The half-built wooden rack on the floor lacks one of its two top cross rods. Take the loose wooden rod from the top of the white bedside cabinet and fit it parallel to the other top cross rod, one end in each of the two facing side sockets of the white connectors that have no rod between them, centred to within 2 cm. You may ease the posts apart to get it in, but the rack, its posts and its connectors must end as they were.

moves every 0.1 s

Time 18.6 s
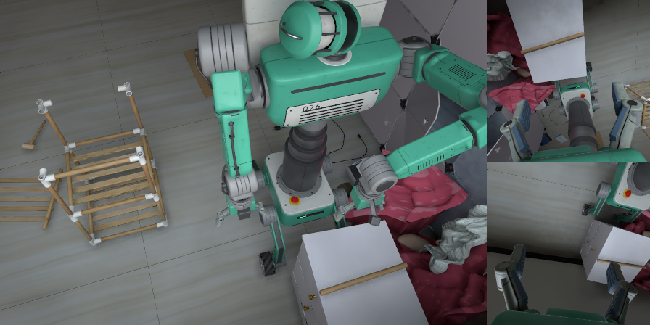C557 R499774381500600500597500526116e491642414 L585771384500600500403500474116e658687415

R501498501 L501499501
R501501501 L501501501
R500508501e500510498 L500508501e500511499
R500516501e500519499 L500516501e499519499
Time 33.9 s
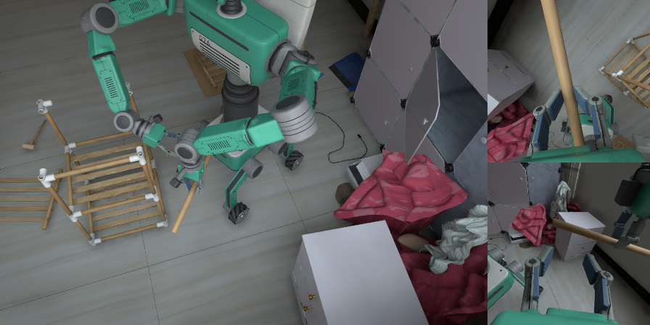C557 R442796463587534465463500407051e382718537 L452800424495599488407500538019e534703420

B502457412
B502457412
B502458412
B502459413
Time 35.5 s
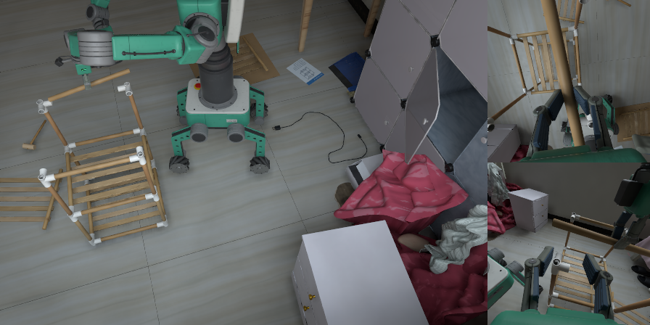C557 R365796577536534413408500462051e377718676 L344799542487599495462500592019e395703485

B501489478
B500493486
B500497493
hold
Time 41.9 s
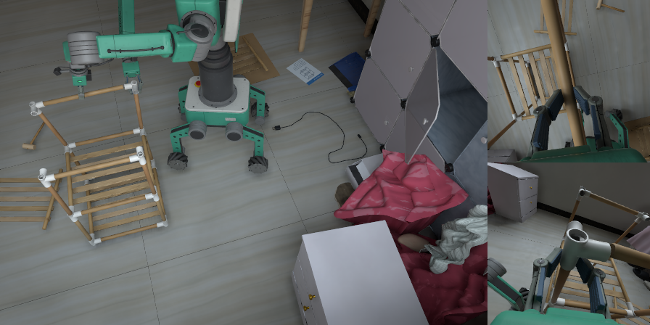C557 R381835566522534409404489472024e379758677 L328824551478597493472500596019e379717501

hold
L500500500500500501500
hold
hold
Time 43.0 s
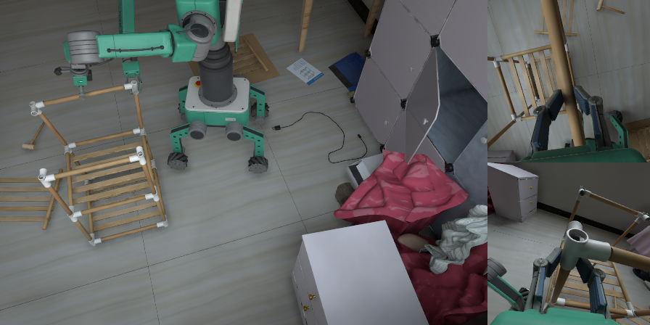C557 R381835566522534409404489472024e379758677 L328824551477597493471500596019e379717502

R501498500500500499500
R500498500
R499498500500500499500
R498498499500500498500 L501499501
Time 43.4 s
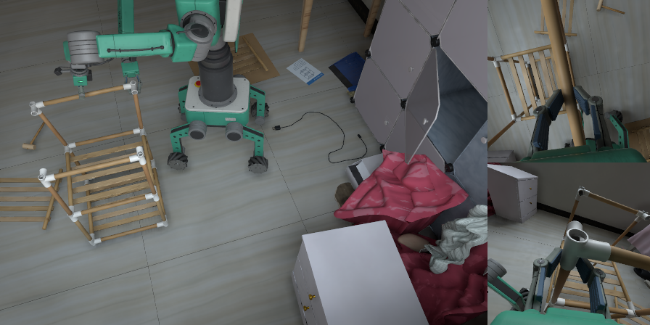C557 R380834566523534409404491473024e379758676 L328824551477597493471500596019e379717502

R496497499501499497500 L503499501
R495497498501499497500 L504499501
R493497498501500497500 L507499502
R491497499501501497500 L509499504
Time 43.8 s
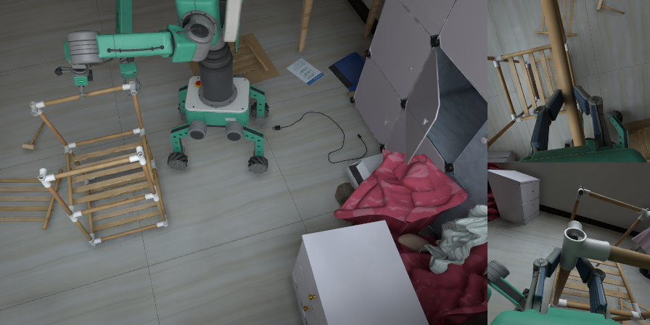C557 R379835565526534410405495471023e379756673 L329824551477597493471500596019e379717501

L509499504
R493497500
R498497501499502502500 L505499502
R503497503499502504500 L503498502
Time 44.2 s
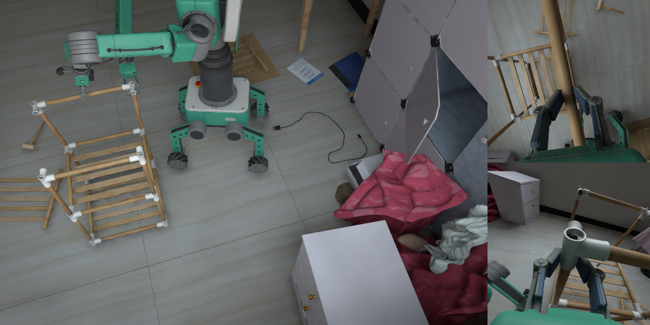C557 R379835565526534410404496471023e379755672 L330824552476597493471500596019e379716502

R504497503499502504500 L502498501
hold
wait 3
L500498500500500500517
hold
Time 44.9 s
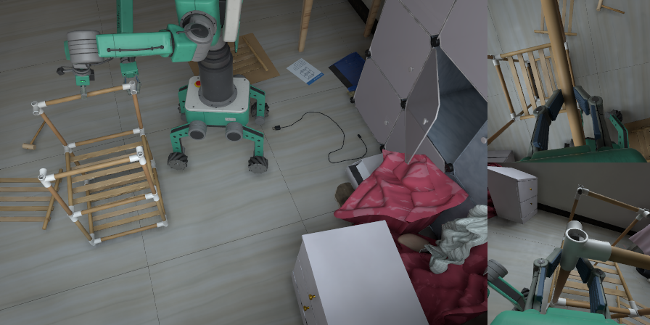C557 R379835566523535409404493473023e379757675 L330824552477597493471500596019e379716502

hold
hold
hold
hold
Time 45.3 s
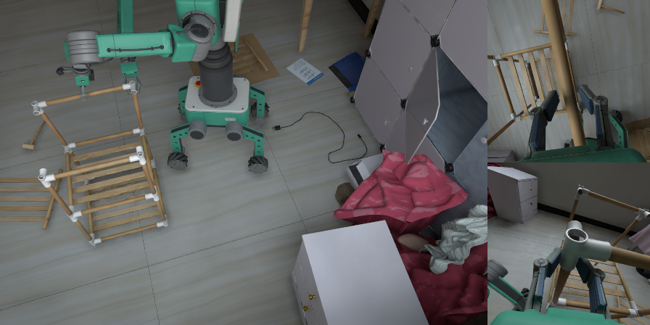C557 R379835566523534409404493473023e379757675 L330824552477597493471500596036e379716502

L500492500
L496480499
L487473497500501501476
L475476494502502503500
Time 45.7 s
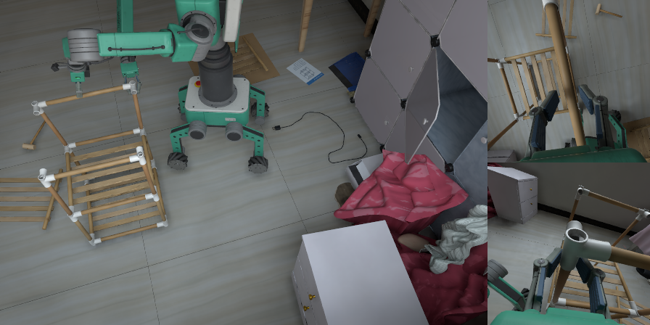C557 R380835566523534409404493473023e379757675 L326817551476597494472499596036e380713500

L465486491504502505500
L457494488505502507500
L454498487505503508500
L453498487506503508500
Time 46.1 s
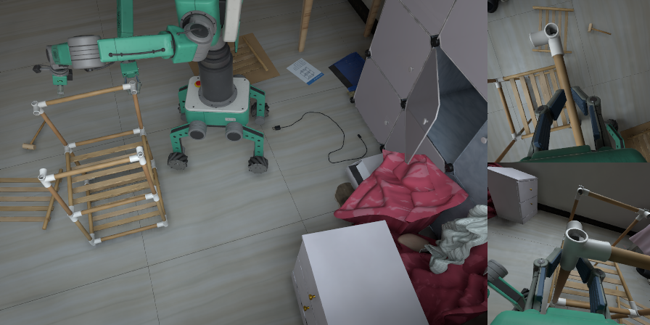C557 R380835566523534409404493473023e379757675 L310815546469595501475491596012e380717498

L453498487506503508500
L453498487506503509500
L453499487506503509500
L453499487506503509500
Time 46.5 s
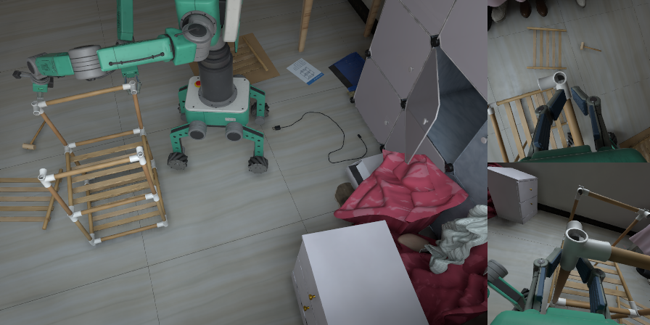C557 R380835566523534409404493473023e379757675 L288815540458590512481479596012e378727497

L456503488505503508500
L464511491504503506500
L476517494503502505500
L489520498
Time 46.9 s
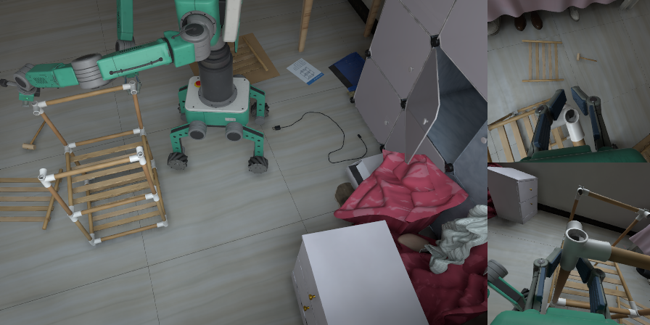C557 R379835566523534409404493473023e379757675 L274821536452586518486472595012e376741501

R501497501 L499515501
L506507504
R499497501 L509500503
R496496500500500499500 L509497503
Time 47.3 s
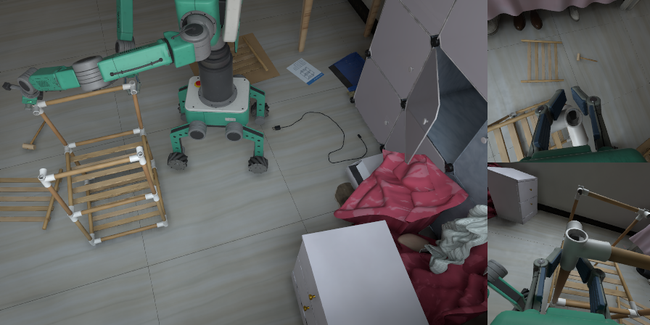C557 R379835566524534409404493473023e379757675 L276825537451586518487472595012e376743501

R494496499500500498500 L510498503
R493497498501500497500 L510498503
R490497498501500496500 L512499505
R488496498501501496500 L514499506
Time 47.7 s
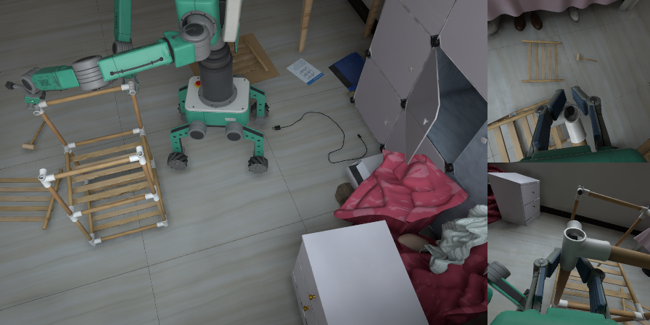C557 R378835565527534410405498470023e379755671 L278824537450585518487472595012e376741500

R486496499 L515500506
R485496499 L515500506
R483496498 L515500506
R482496498500503501500 L515500506
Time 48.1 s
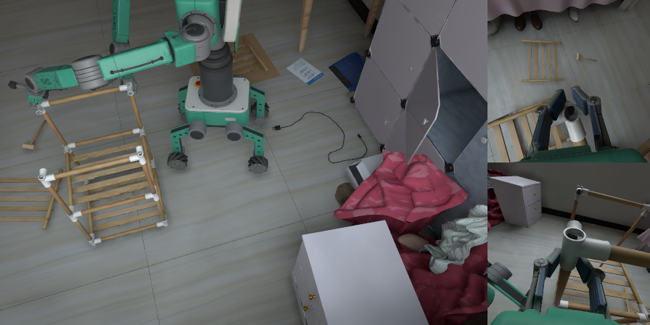C557 R376835564529534410405501470022e379754668 L280824538450585518487472595013e377738498

R482496498 L515500507500500498497
R481496499 L516501507500500498508
R482497499 L516501507
hold
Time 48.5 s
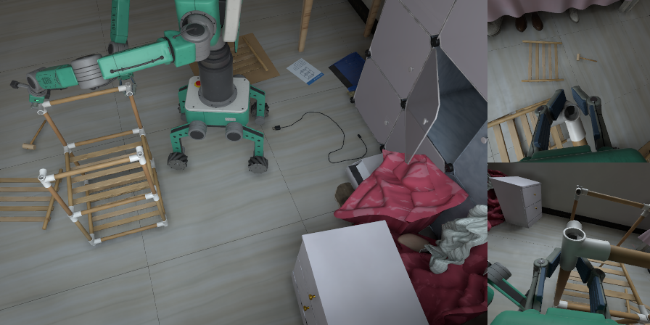C557 R375835563530534411405501469022e379754667 L281824538449584517487473595013e377737497

hold
L513501508
R483496501
hold
hold
R483496500
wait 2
R488496502 L508501506
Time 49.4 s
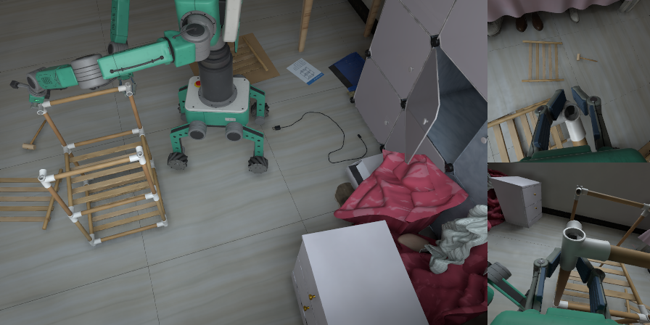C557 R375835563530534411405501469022e379754667 L281824538449584517487473595013e377737497

R493496504 L502501504501500497533
R498496504 L498501502
R502496502499502503529 L495500500
L494500499
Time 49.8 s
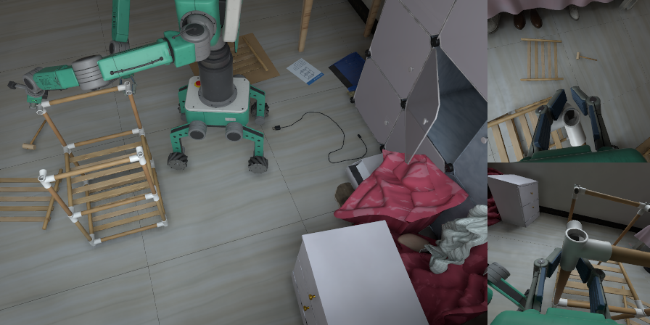C557 R375834564527534410404500472022e379754669 L279825538451585518486472595013e377740499

L494496498
R501497502 L495488500
L497478500
L499467500
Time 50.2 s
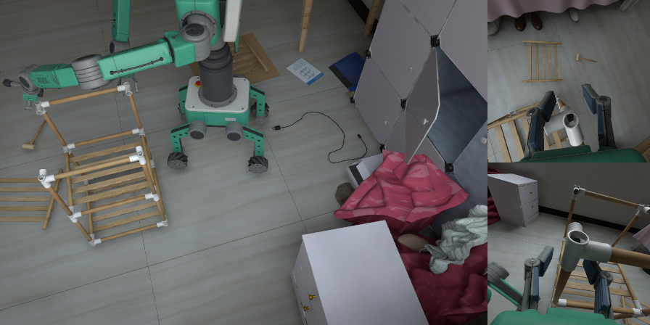C557 R375834565526534410404499472052e379754670 L277820537451585518486472595046e376740500

R501499502 L501459500500500500540
R499495509 L502455501500500500540
R496492519e498489511 L502457502500500499540
R491487531e496484518 L502463501500500500531
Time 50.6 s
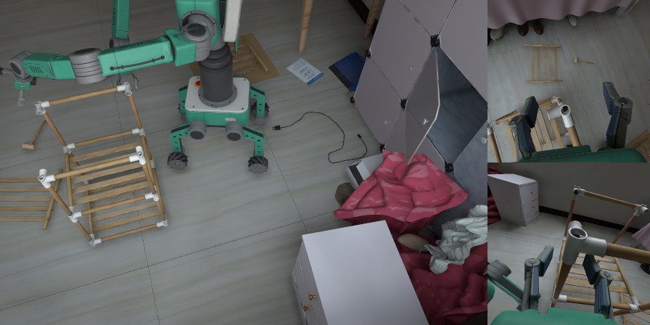C557 R374832570526534410404499472052e378752673 L277802537451586518486472595103e378730497

R489484540500500500540e497480525 L502472502e501488501
R488483544500500500540 L502484500
R489483541500500500540
R494489526500500500540
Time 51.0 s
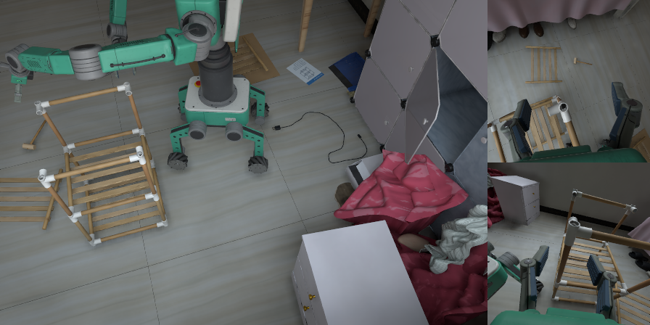C557 R369826586525534409404499473077e378743685 L277797537451585518486472595115e379726496

R498495510500499500540
R501499501500499500526
hold
R501498500
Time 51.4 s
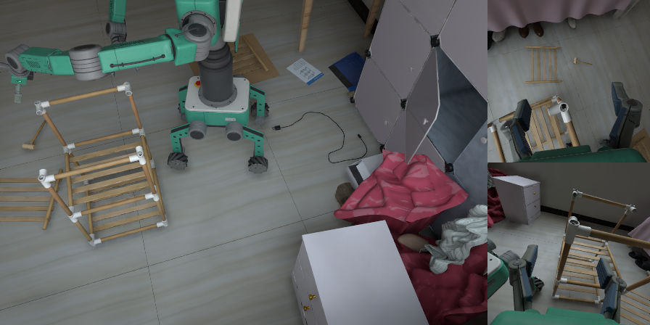C557 R369826587526535410404499472099e378742686 L277797537451585518486472595115e379726496

hold
hold
hold
hold
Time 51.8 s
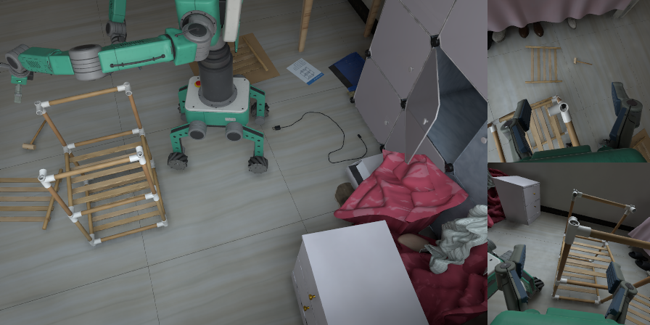C557 R369826587526535410404499472116e378742686 L277797537451585518486472595115e379726496

hold
hold
hold
hold
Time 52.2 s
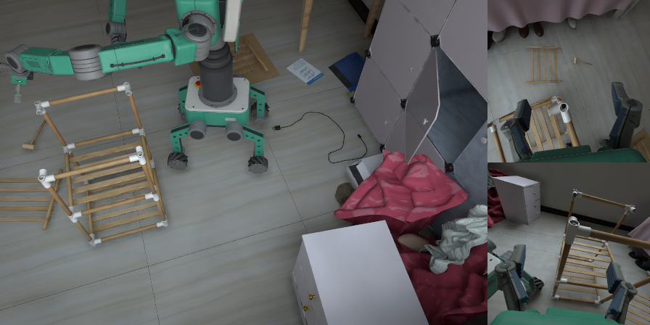C557 R369826587526535410404499472116e378742686 L277797537451585518486472595115e379726496

done
